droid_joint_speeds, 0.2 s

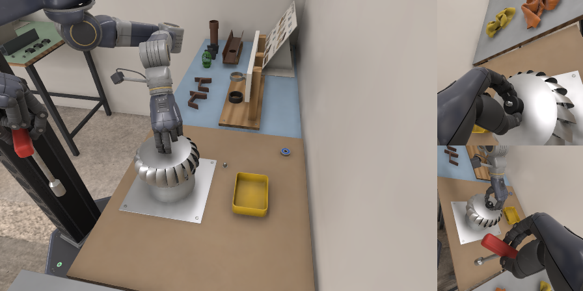R joints 58 92 -41 118 113 -94 9, 328 -136 386, 0 0 -100, 49 87 0, 16, tips 14 29 124, 24 60 125, 5 61 126, -10 43 56, -22 41 51. L joints 63 71 -87 122 71 -66 7, 396 120 172, 0 0 -100, -64 77 0, 27, tips 15 -25 124, 24 -67 125, 6 -66 125, -10 -41 62, -21 -40 56. Torso joints 551. Base. Camera 768 -279 665, -33 65 -69, 89 45 0

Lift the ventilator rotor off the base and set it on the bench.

[0.00, 0.00, 0.00, 0.00, 0.00, 0.00, 0.00, 0.99, 0.000, 0.000, 0.000, 0.000, 0.000, 0.000, 0.000, 0.000, 0.000, 0.000, 0.000, 0.000, 0.000, 0.000, 0.000, -0.02, 0.04, 0.07, 0.00, 0.06, -0.04, 0.04, 0.87, 0.000, 0.000, 0.000, 0.000, 0.000, 0.000, 0.000, 0.000, 0.000, 0.000, 0.000, -0.006, -0.002, -0.003, -0.006, 0.000, 0.000, 0.000, 0.00]
